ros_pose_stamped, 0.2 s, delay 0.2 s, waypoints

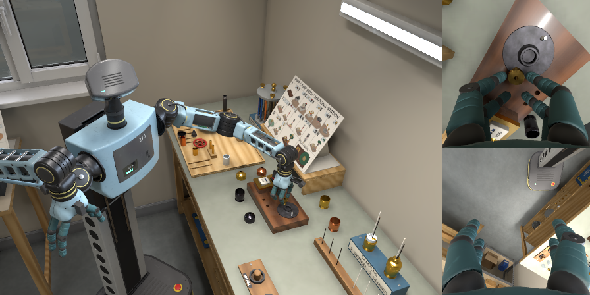R 271 -389 425, 0 0 -100, 0 100 0, 112, tips 19 -66 131, 19 66 131, -19 66 131, -19 -66 131. L 561 353 73, 0 0 -100, -8 -100 0, 29, tips 19 22 131, 19 -23 131, -19 -17 129, -19 17 129. Base. Camera 920 -759 1175, -41 69 -59, 86 51 0
right_pose: {position: {x: 0.2710, y: -0.3893, z: 0.4245}, orientation: {x: 0.000, y: -1.000, z: 0.000, w: 0.001}}
right_gripper: {position: 0.1117}
right_thumb: {thumb_x: 0.0186, thumb_y: -0.0659, thumb_z: 0.1312}
right_index: {index_x: 0.0186, index_y: 0.0657, index_z: 0.1312}
right_middle: {middle_x: -0.0186, middle_y: 0.0657, middle_z: 0.1312}
right_ring: {ring_x: -0.0186, ring_y: -0.0657, ring_z: 0.1312}
left_pose: {position: {x: 0.5606, y: 0.3529, z: 0.0728}, orientation: {x: 0.999, y: -0.041, z: 0.000, w: 0.001}}
left_gripper: {position: 0.0288}
left_thumb: {thumb_x: 0.0189, thumb_y: 0.0222, thumb_z: 0.1312}
left_index: {index_x: 0.0186, index_y: -0.0228, index_z: 0.1312}
left_middle: {middle_x: -0.0186, middle_y: -0.0167, middle_z: 0.1294}
left_ring: {ring_x: -0.0186, ring_y: 0.0166, ring_z: 0.1295}
base: {forward: 0.0000, left: 0.0000, turn_left: 0.000}

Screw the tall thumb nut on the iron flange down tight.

right_pose: {position: {x: 0.2713, y: -0.3897, z: 0.4243}, orientation: {x: 0.000, y: -1.000, z: 0.000, w: 0.000}}
left_pose: {position: {x: 0.5688, y: 0.3357, z: 0.0731}, orientation: {x: 0.886, y: 0.463, z: -0.001, w: 0.001}}
left_gripper: {position: 0.0286}
left_thumb: {thumb_x: 0.0189, thumb_y: 0.0214, thumb_z: 0.1311}
left_index: {index_x: 0.0186, index_y: -0.0220, index_z: 0.1311}
left_middle: {middle_x: -0.0186, middle_y: -0.0215, middle_z: 0.1308}
left_ring: {ring_x: -0.0186, ring_y: 0.0214, ring_z: 0.1309}
base: {forward: 0.0001, left: -0.0002, turn_left: 0.000}
